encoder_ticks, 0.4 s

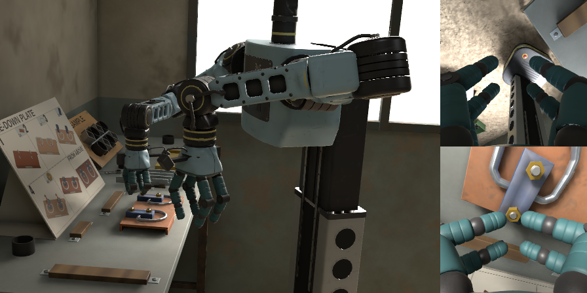R joints 41 50 -62 119 58 -93 -32, 381 -175 34, 0 0 -100, -5 100 0, 13, tips 19 -14 109, 19 15 109, -19 14 109, -19 -14 109. L joints 3 105 -9 132 98 -76 158, 340 336 171, 0 1 -100, 47 -88 -1, 33, tips 19 25 131, 19 -25 131, -19 -25 131, -19 25 131. Torso joints 754. Base. Camera 591 1291 546, -28 -93 -24, -96 28 4
2514,2614,1339,3401,2710,989,1680,13,19,-14,109,19,15,109,-19,14,109,-19,-14,109,2086,3246,1948,3555,3158,1179,3846,33,19,25,131,19,-25,131,-19,-25,131,-19,25,131,754,0,0,2048

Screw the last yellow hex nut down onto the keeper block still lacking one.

2592,2618,1237,3424,2731,1024,1011,13,19,-14,109,19,15,109,-19,14,108,-19,-14,109,2087,3246,1947,3555,3158,1179,3846,33,19,24,131,19,-25,131,-19,-26,131,-19,25,131,754,0,0,2048
